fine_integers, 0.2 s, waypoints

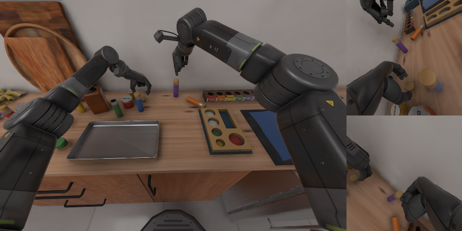R 690 -19 161, -1 0 -100, 98 21 -1, 0, tips 21 44 80, 17 48 125, 6 44 74, -10 40 66, -22 39 60. L 676 170 54, 0 0 -100, -47 88 1, 41, tips 15 -19 124, 24 -75 125, 6 -75 125, -10 -41 66, -22 -39 59. Base. Head 0 37. Camera 147 1 412, 71 0 -71, 0 -100 0
69007,-1934,16055,-19782,-24368,90,0,2074,4427,8031,1713,4812,12464,604,4379,7447,-988,3990,6586,-2199,3865,5979,67607,16998,5375,7647,-30434,-75,4120,1500,-1867,12441,2379,-7485,12516,621,-7489,12510,-1030,-4051,6569,-2174,-3917,5915,0,0,0,0,6498

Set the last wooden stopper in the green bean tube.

68996,-1916,16067,-19780,-24366,97,0,2070,4438,8037,1687,4784,12470,620,4328,7491,-1041,3968,6633,-2195,3866,5970,67650,16981,4136,7638,-30440,-72,4067,1501,-1870,12445,2376,-7492,12514,620,-7418,12557,-1035,-4067,6557,-2147,-3920,5915,0,-7,-5,0,6498
